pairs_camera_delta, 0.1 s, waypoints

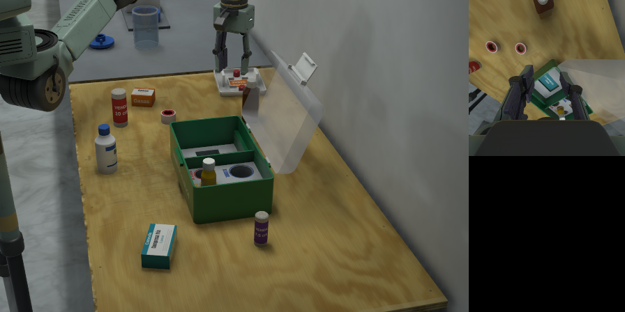R -3 -220 1663, -2 86 51, 90 23 -36, 48. Base. Camera 883, 2 -86 -51

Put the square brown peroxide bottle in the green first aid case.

position x=+29 y=-31 z=+71 rotation rx=+0.5 ry=-10.4 rz=-6.1 | base forward=+0 left=+0 turn_left=+0.0
